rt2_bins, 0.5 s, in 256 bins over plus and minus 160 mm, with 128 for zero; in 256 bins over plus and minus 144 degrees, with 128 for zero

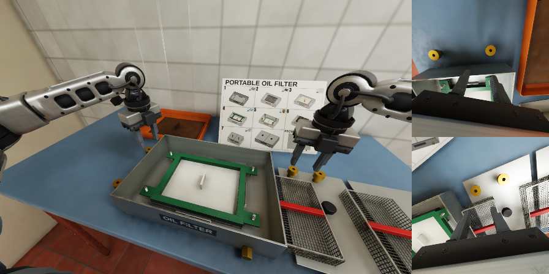R 473 -149 116, 0 0 -100, -8 -100 0, 46. L 421 340 116, 0 0 -100, 97 -25 0, 46. Base. Head 19 36. Camera 123 29 404, 77 26 -58, 32 -95 0

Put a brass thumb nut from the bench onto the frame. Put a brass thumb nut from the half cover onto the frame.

0 162 72 128 128 128 126 149 149 162 128 128 128 148 149 128 128 128 128 128
